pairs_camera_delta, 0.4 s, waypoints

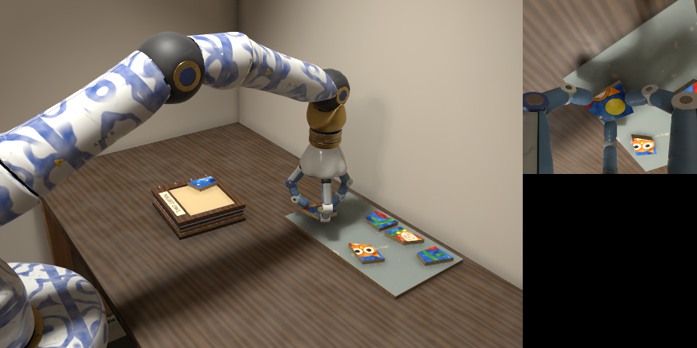R 117 72 1068, 0 88 48, 89 22 -39, 45, tips 0 -32 134, 26 15 133, -26 16 134. Base. Camera 596, 1 -89 -46

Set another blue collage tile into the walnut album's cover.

position x=-50 y=-45 z=-14 rotation rx=+0.5 ry=-0.7 rz=-0.2 grip=-15 thumb thumb_x=+0 thumb_y=+4 thumb_z=-2 index index_x=-2 index_y=-1 index_z=-1 middle middle_x=+3 middle_y=-4 middle_z=-2
